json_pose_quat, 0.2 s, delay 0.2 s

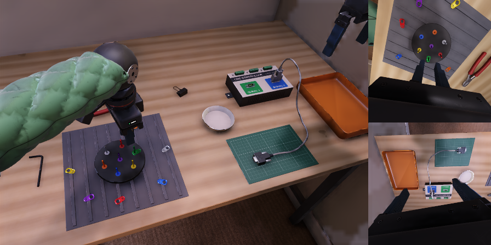R 675 -453 287, 0 0 -100, 0 100 0, 110. L 801 62 98, 0 0 -100, 100 4 0, 25. Camera 399 159 622, 54 -35 -76, -49 -87 5
{"right": {"position": [0.675, -0.453, 0.287], "rotation": [0.001, 0.000, -1.000, -0.001], "gripper": 0.110}, "left": {"position": [0.801, 0.062, 0.098], "rotation": [0.000, -0.693, -0.721, 0.000], "gripper": 0.025}}

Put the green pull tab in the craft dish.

{"right": {"position": [0.675, -0.453, 0.288], "rotation": [0.000, 0.000, -1.000, 0.000]}, "left": {"position": [0.801, 0.055, 0.086]}}
